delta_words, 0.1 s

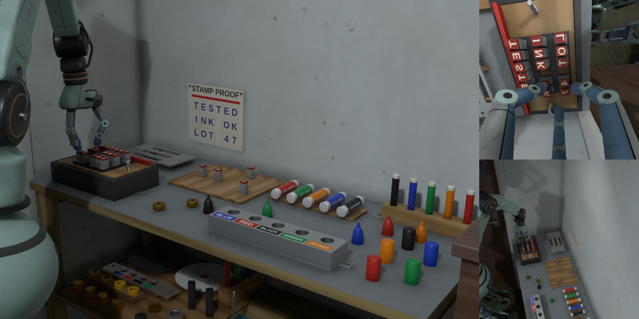R -392 409 1462, 6 100 -3, -96 5 -28, 45, tips 0 -32 147, 26 15 147, -26 15 147. Base. Camera 517, 0 29 96, 100 -1 0

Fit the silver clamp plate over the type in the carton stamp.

R right 15 away 14 tipaway 1 cw 14 open 66t500463499i533519499m467519499
